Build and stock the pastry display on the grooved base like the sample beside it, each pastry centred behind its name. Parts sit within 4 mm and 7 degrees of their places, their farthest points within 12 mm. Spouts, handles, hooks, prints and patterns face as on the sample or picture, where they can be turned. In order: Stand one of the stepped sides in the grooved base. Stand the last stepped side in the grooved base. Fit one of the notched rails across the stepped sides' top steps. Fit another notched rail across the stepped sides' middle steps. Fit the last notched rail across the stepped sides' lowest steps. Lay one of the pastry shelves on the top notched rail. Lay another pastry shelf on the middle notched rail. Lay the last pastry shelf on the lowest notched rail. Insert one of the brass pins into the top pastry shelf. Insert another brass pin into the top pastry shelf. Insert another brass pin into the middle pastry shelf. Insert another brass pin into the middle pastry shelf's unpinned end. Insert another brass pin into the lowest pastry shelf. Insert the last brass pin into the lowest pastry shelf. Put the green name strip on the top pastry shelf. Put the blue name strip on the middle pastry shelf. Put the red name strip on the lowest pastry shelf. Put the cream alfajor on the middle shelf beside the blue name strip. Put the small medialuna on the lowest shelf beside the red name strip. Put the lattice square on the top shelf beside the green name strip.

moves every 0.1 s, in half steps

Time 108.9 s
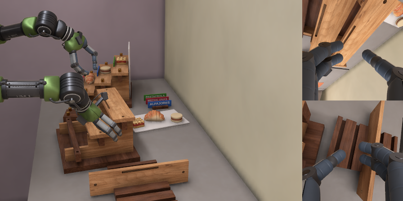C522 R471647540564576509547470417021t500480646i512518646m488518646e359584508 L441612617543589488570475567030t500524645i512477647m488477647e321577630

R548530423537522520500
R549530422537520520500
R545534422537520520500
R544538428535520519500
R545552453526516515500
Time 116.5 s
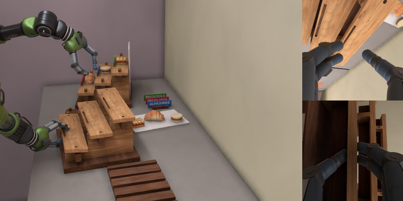C522 R417667591560512579505401511008t500487645i512512646m488512646e389584486 L441612617543589488570475567030t500524645i512477647m488477647e321577630

R502508501504500493500
R500512500503500495500
R500514500502498496500
R500512500
hold
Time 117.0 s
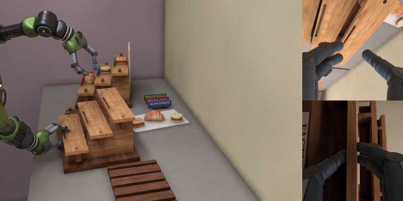C522 R417669591560507580501400508008t500487645i512513646m488512646e389585489 L441612617543589488570475567030t500524645i512477647m488477647e321577630

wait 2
Rt500514493i500486494m500487494
Rt500505498i500495498m500495498
Rt500499500i500501500m500501500
Rt500498500i500502500m500502500
Rt500497500i500502500m500502500
Rt500496500i500503500m500503500
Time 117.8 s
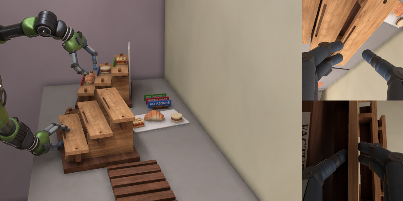C522 R417669591560507580501400508014t500485645i512516646m488516647e389585489 L441612617543589488570475567030t500524645i512477647m488477647e321577630

hold
hold
Rt500498500i500500499
Ri500499500
Ri500500501
Rt500499500i500500501
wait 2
R491496487 L506506505504500495500t500498500i500503499m500501500
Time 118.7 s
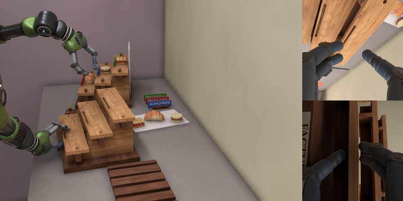C522 R417669591560508580501400509020t500481645i512518647m488518647e389585489 L441612617543589488570475567030t500524645i512477647m488477647e321577630

R480492472 L512512512508502493500t500495499i500505499m500504499
R464486456501500503500 L521520521514504485500t500499500i500502500m500501500
R455474451503502508500 L529526527519506478500i500499500
R459458465506504521500 L537534534524510474500
R472442489509506531500 L542542541527512471500i500499500
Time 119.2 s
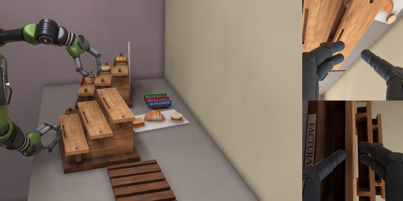C522 R410666583560510579506400507020t500481645i512518647m488518647e397582482 L446616622553585495569461561027t500522645i512479646m488479646e319576628

R494432508512510539500 L548546548532514471500
R511428519513512542500 L551548551532514471500
R529432527517516542500 L551542550529516476500
R540440533521516539500 L551534545527516482500
R549450537525518536500 L547522541521514488500
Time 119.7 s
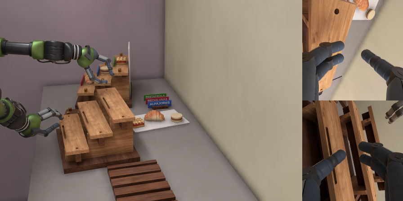C522 R413652587563521575536407495020t500481645i512518647m488518647e391579471 L457625632568573506564436543027t500523645i512478646m488479646e324579619

R553458542525520535500 L541514535517514493500
R559464544525522535500 L533508532512512497500
R560468545525522535500 L530504530512512499500
R562468541528520534500 L527502531511512501500
R560466541528520534500 L525500530510512503500
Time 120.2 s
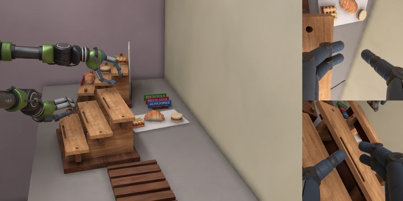C522 R425644595568524569556422472020t500480645i512518647m488518647e378580476 L465627639571571507566431529027t500523645i512478646m488479646e332582614

R559464533528518534500 L520498532508510506500
R558462531528516534500 L516496535507510508500
R558460526530514535500 L509498540508510515500
R558458526532514535500 L500502549507512521500
R560460523532512535500 L485508557507512530500
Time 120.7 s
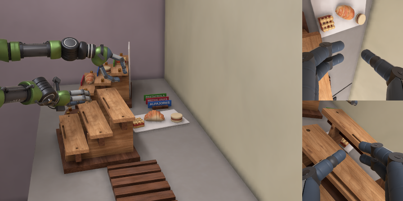C522 R438636602570527566568446450020t500481645i512518647m488518647e372583485 L468627647566575505573435519027t500523645i512478646m488479646e339584611

R561464521532510535500 L468514560507510537500
R565470518534508535500 L450524553506508543500
R565478516535508533500 L436536540505506545500
R567482517536508531500 L428548525502508546500
R566488515534506530500 L421560511500508547500
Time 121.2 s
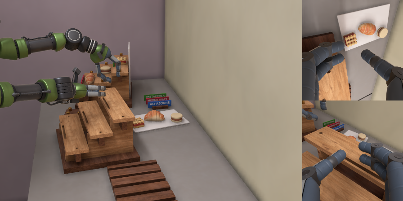C522 R452631606567528568574478436020t500480645i512518647m488518647e372585496 L458634657541591505590459512027t500523645i512478646m488479646e345585609

R558498513532506527500 L420572499498510546500
R545508509525504521500 L420582490498512546500
R527520504516504512500 L421590484496512545500
R513528502 L424596483497512543500
R503530499 L436598489498510537500
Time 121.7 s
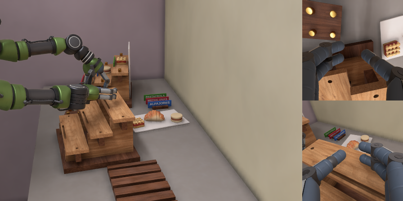C522 R461633608566526571573500432020t500480645i512518647m488518647e377587504 L441652656509600500599491505027t500523645i512478646m488479646e346585609

R498526499 L452596494499506530500
L470584499500504518500
L485570499500502509500
R498502499 L492556498
L496542498
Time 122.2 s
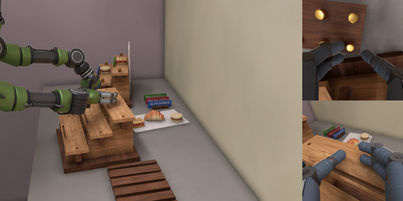C522 R461636608566526571573500432020t500480645i512518647m488518647e378587505 L434669655495600500600505501027t500523645i512478646m488479646e349586611

L498524499
L498510499
hold
hold
L496502500t500496500i500504500m500504500
L495504502i500505500m500505500
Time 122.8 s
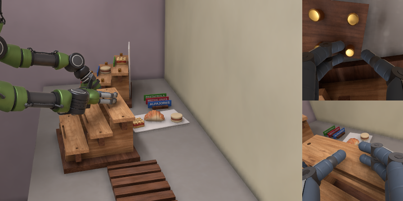C522 R461636608566526571573500432020t500480645i512518647m488518647e378587505 L434672655496600500600504501026t500522645i512479646m488479646e350586611

Lt500496500i500505500
Lt500496500i500505500m500505500
Lt500496500i500505500m500505500
Lt500496500i500505500m500505500
Lt500496500i500505500m500505500
